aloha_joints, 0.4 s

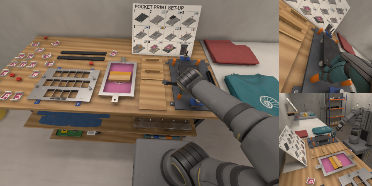R joints -32 -29 -23 140 -48 46 68, 372 -26 68, 0 0 -100, 87 -50 0, 0, tips 11 33 105, 17 38 104, 4 39 104. Torso joints 418. Base. Head 3 54. Camera 12 162 542, 58 3 -81, 5 -100 0
[-0.554, -0.498, -0.393, 2.442, -0.846, 0.802, 1.181, 0.00, 0.011, 0.033, 0.105, 0.017, 0.038, 0.104, 0.004, 0.039, 0.104, 0.418, 0.000, 0.000, 0.000, 0.051, 0.947]

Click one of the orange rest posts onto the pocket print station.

[-0.552, -0.506, -0.391, 2.440, -0.843, 0.810, 1.174, 0.00, 0.014, 0.050, 0.099, 0.016, 0.033, 0.102, 0.004, 0.037, 0.103, 0.418, 0.000, 0.000, 0.000, 0.050, 0.947]
